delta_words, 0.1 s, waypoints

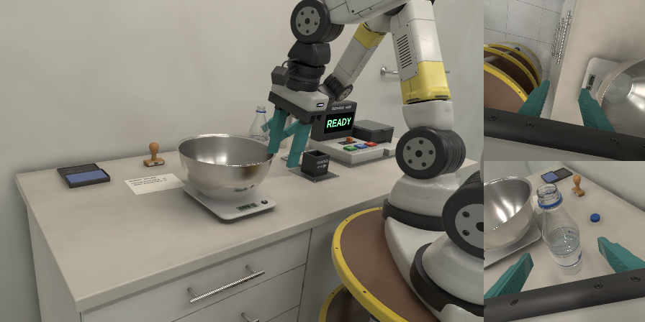R 119 314 1174, -78 58 -23, -29 0 96, 110. L 102 240 733, -11 98 14, -59 -18 79, 50. Camera 444, 2 34 94, 100 -7 0

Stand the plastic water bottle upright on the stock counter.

R right 38 up 40 away 12 tipaway 0 open 1 L near 1
